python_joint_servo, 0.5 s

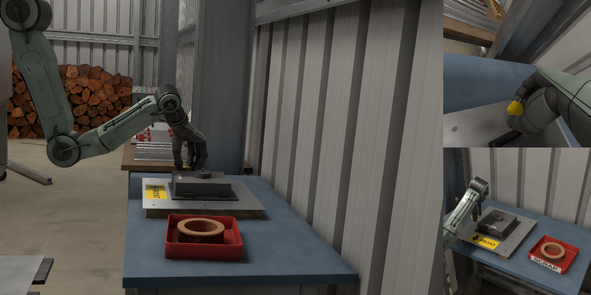R joints 10 12 115 30 -101 -42, 563 31 49, 0 -1 -100, 71 71 0, 28, tips 19 33 148, 27 81 150, 5 80 149, -16 76 146. Torso joints 665. Base. Camera 403 -1464 401, 18 97 -18, 98 -17 7
arm.servo_j([0.167, 0.202, 2.007, 0.519, -1.769, -0.737])
arm.gripper.move(0.028)
arm.move_thumb(0.019, 0.033, 0.148)
arm.move_index(0.027, 0.081, 0.150)
arm.move_middle(0.005, 0.080, 0.149)
arm.move_ring(-0.016, 0.076, 0.146)
torso.move(0.665)
base.move(0.000, 0.000, 0.000)

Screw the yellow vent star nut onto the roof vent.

arm.servo_j([0.300, 0.372, 1.965, 0.634, -1.956, -0.794])
arm.gripper.move(0.013)
arm.move_thumb(0.021, 0.050, 0.144)
arm.move_index(0.027, 0.069, 0.147)
arm.move_middle(0.006, 0.074, 0.148)
